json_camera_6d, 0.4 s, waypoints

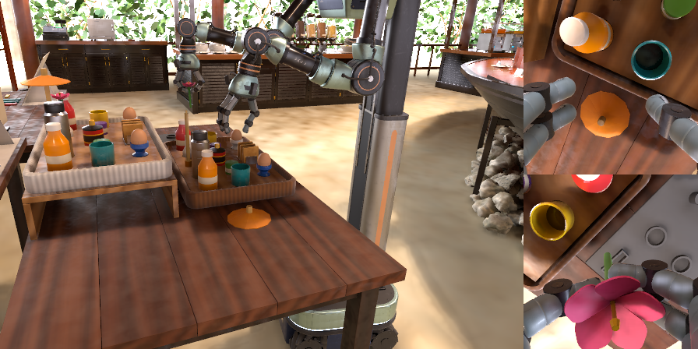R -278 -313 1494, -3 93 37, -94 -15 31, 3, tips 0 -13 129, 12 7 130, -12 7 130. L -72 -132 1084, -24 92 32, 73 -5 68, 55, tips 0 37 145, 12 -35 147, -12 -36 147. Base. Camera 1259, 3 -93 -37
{"right": {"position": [-0.278, -0.313, 1.494], "rotation": [-0.344, 0.340, -0.875, -0.939, -0.152, 0.309], "gripper": 0.003, "thumb": [0.000, -0.013, 0.129], "index": [0.012, 0.007, 0.130], "middle": [-0.012, 0.007, 0.130]}, "left": {"position": [-0.072, -0.132, 1.084], "rotation": [-0.636, -0.394, 0.664, 0.735, -0.046, 0.677], "gripper": 0.055, "thumb": [0.000, 0.037, 0.145], "index": [0.012, -0.035, 0.147], "middle": [-0.012, -0.036, 0.147]}, "base": [0.000, 0.000, 0.000]}

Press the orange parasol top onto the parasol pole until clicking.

{"right": {"position": [-0.277, -0.314, 1.494], "rotation": [-0.344, 0.338, -0.876, -0.939, -0.152, 0.309], "gripper": 0.000, "thumb": [0.000, -0.012, 0.128], "index": [0.012, 0.006, 0.130], "middle": [-0.012, 0.005, 0.130]}, "left": {"position": [-0.071, -0.132, 1.083], "rotation": [-0.636, -0.392, 0.664, 0.735, -0.045, 0.677], "gripper": 0.055, "thumb": [0.000, 0.036, 0.145], "index": [0.012, -0.036, 0.147], "middle": [-0.012, -0.036, 0.147]}, "base": [-0.017, 0.050, 0.168]}
